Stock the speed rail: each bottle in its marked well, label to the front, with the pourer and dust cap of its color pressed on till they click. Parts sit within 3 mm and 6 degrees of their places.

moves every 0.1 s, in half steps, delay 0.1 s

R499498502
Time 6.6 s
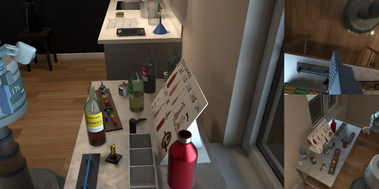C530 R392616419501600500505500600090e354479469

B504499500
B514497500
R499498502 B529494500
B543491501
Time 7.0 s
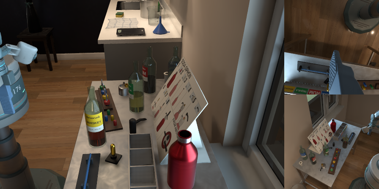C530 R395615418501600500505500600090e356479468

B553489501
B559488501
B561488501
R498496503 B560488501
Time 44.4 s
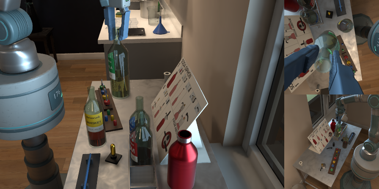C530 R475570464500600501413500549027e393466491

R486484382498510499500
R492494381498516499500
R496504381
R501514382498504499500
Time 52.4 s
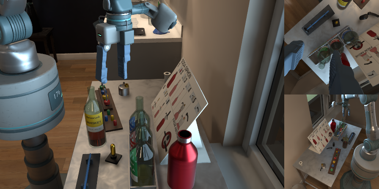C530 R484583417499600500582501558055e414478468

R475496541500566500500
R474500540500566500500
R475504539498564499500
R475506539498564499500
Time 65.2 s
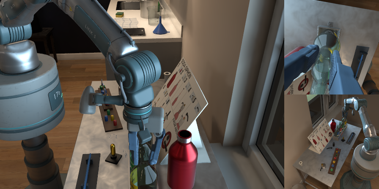C530 R496623372500600502401500510027e435520434

R496500502501500498518
R496500502500500500500
hold
hold
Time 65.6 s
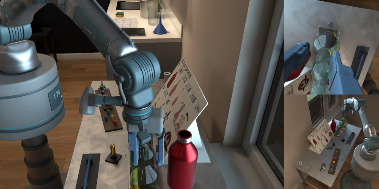C530 R496623372500600502401500510045e435520433

R498496503
R493492503
R491488504
R492482502
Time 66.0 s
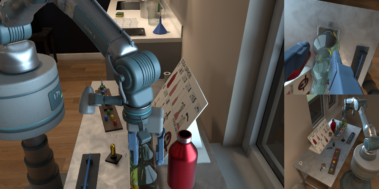C530 R496622372500600503401500510045e435520433

R496472502
R499454502
R497434505
R492412518
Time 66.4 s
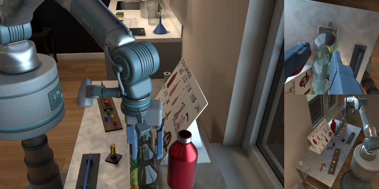C530 R495616372500600503401500510045e434517434

R484400539500502500500
R477402566500510500500
R471412588500518500500
R465428605499526502500
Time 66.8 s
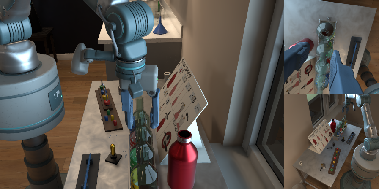C530 R492597381501600502401500515045e428503442

R463442613499532502500
R461458621502534501500
R460474623502534501500
R460492625502534501500
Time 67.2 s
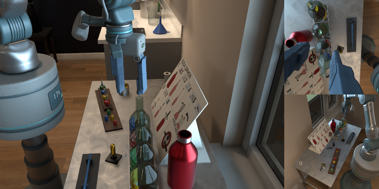C530 R485586405501600501407501537045e419485458

R460506625502534501500
R460520625502534501500
R461534624502534501500
R463544620502534501500
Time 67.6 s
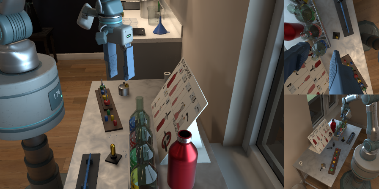C530 R477588430501600501419500559045e410475473

R466550617502534501500
R467556615502534501500
R466560612500534500500
R467564611500534500500
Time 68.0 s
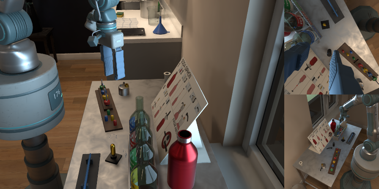C530 R471600454500600500436500577045e406471482

R468566609503534499500
R469570607503534499500
R470572605501532498500
R470574605500532500500
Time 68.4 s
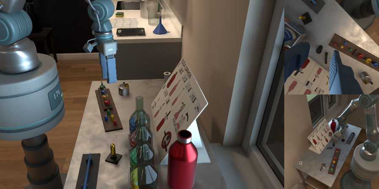C530 R465614477500600500457500590045e410472489

R470572605503530499500
R470574605503520499500
R471572604503510499500
R474572603503504499500
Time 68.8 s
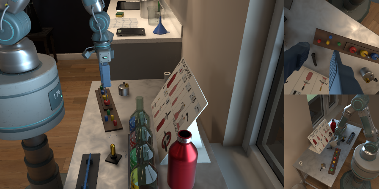C530 R459630498500600499474501597045e421477498

R475568597
R478560587
R482552573
R487544557
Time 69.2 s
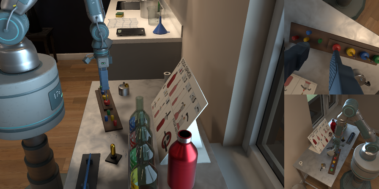C530 R455643518500600499476501597045e432485512

R489538542
R495528525
R497518512
R498506503
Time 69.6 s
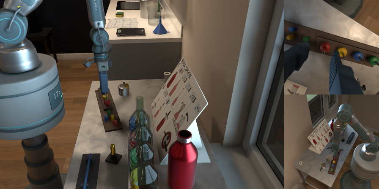C530 R453651526500600500475500597045e438492521

hold
hold
hold
hold
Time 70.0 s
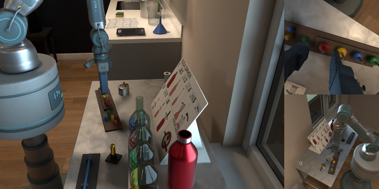C530 R453652526500600500475500597045e439493522

R500498496
hold
hold
R497498498
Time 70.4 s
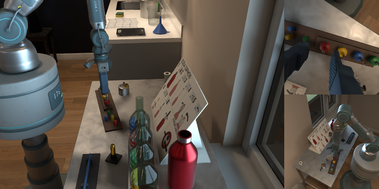C530 R453652526500600500475500597045e439493521

hold
R499500497
R501506498
R504514498
R508528498
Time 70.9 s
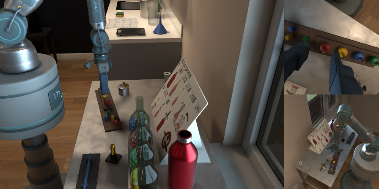C530 R453652525500600500475500597045e440494521

R508542498
R504554498
R501558498
R498552499
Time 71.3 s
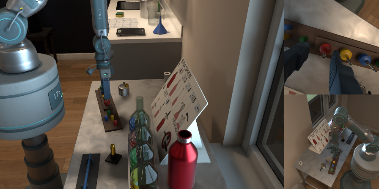C530 R455661525500600500475500597045e447502523

R497540498
R499526497
R500514496
R498506496
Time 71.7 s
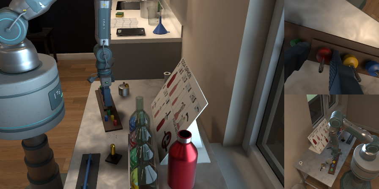C530 R455670525500600500475500597045e453511525

hold
hold
R499498497500500500460
R499498497500500500460
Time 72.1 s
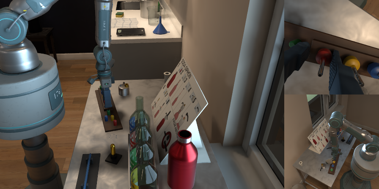C530 R455671525500600500475500597045e454512525

R498498499500500500460
R498498499500500500465
hold
hold
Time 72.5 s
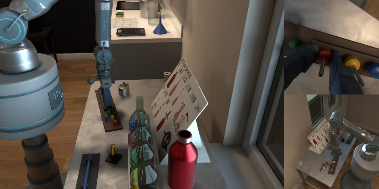C530 R455671525500600500475500597028e454512525

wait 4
R498486499
R499474497
R499452495
R503432488500502500500
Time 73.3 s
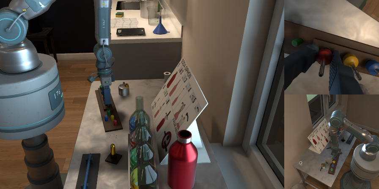C530 R455668525500600500475500597028e452509524

R511408474500504500500
R517396456500508500500
R524392440500508500500
R527394428500508500500
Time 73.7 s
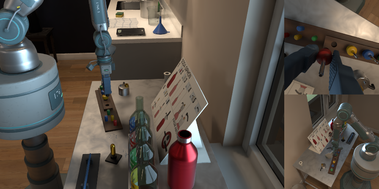C530 R458649518500600500479500598028e441494516

R531400416499508502500
R535406409499510502500
R538416401499510502500
R540422398498510499500
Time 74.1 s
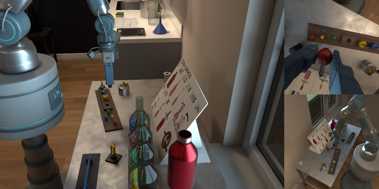C530 R465629501500600501485499599028e425479501

R540428393498508499500
R541430392497508501500
R540434389497508501500
R541438387497510501500
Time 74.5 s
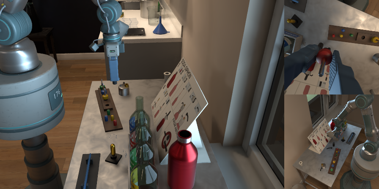C530 R473614479500600502491498600028e416474491

R542444386497508501500
R545448385499508502500
R546454383
R547460381498502499500
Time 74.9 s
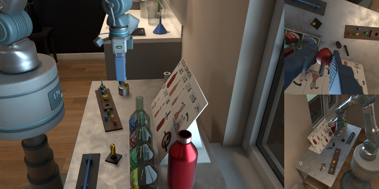C530 R482602455500600502497498600028e415475482

R546468383
R547478386
R542492397
R538506413
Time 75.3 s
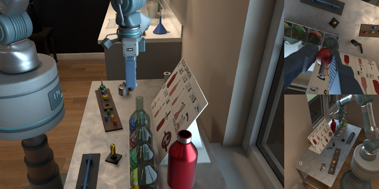C530 R492596431500600502497498600028e420481471

R531516437
R522522455
R512520477
R504516493
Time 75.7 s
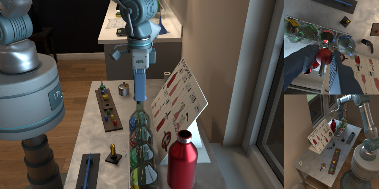C530 R498600418500600502497498600028e427488463

hold
R498500503
hold
hold
hold
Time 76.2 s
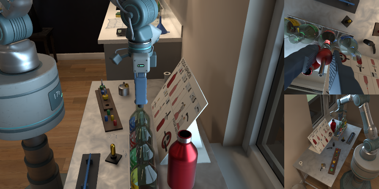C530 R498602417501600501497499600028e428490462

hold
R497496505
hold
hold
R498498503
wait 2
R499504502
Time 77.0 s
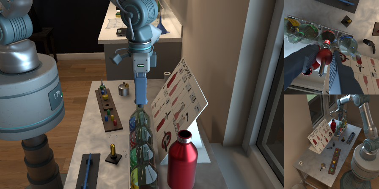C530 R498602418501600501497499600028e428490462

R498512499
R498516499
R497516501
R499516502
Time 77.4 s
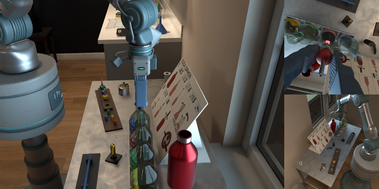C530 R498605417500600501497499600028e429491461

R499516502
R498518503
R496522502
R498524503
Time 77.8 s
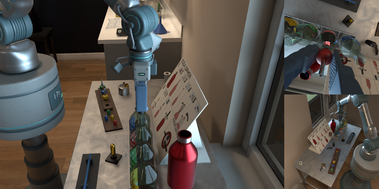C530 R498609417500600501497499600028e431492460

R499524502
R498520503
R496522502
R498526503
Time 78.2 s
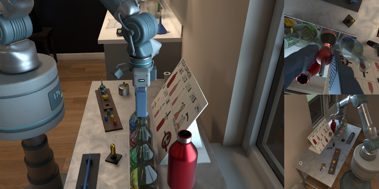C530 R498613417501600501497499600028e432494459

R497530505
hold
hold
R495524504
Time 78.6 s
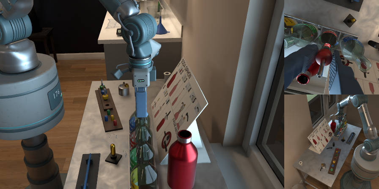C530 R498614417501600499497501600029e433495459

hold
R495522504
R495512504
R498502503503500502507
hold
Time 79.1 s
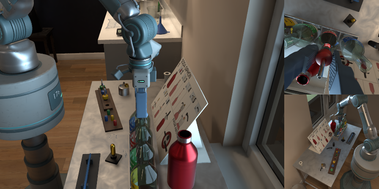C530 R498614417501600500497500600028e433495459

R496500502502500501514
hold
hold
R496496502
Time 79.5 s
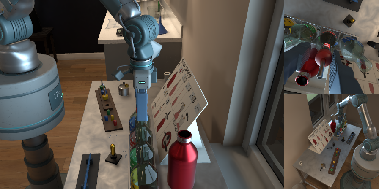C530 R498614417500600501497499600043e433495459

hold
R499494506
R498488508
R498480508
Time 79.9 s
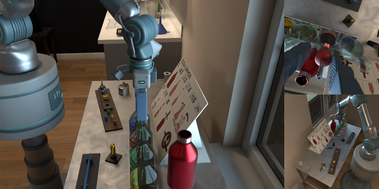C530 R498614418500600501497499600043e433494459

R497472505
R498454503
R498432503
R496408507
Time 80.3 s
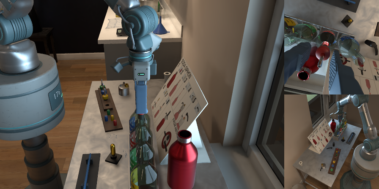C530 R498607418500600501497499600043e431492461

R493392516500498500500
R483390541
R472400567500496500500
R461420593500494500500
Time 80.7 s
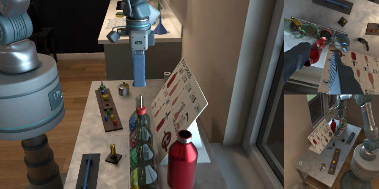C530 R496586424501600501496499600043e423483467

R455442608
R451466618502496501500
R450484619502494501500
R449502621502494501500
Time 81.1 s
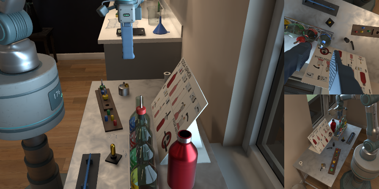C530 R487575446501600500492500600043e409473481

R449516621502494501500
R451534618
R453546614502496501500
R453560610502494501500
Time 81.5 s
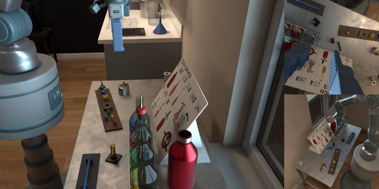C530 R477580471501600500489500599043e398468491

R457570604500494500500
R458578598500494500500
R460582595503494499500
R462586591503496499500
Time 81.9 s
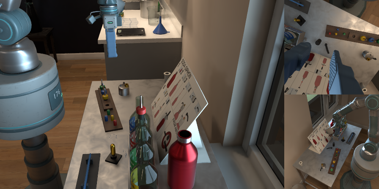C530 R469595492500600499484501599043e397467496

R463590590503496499500
R465594586502494501500
R464596584503494499500
R465596582503494499500
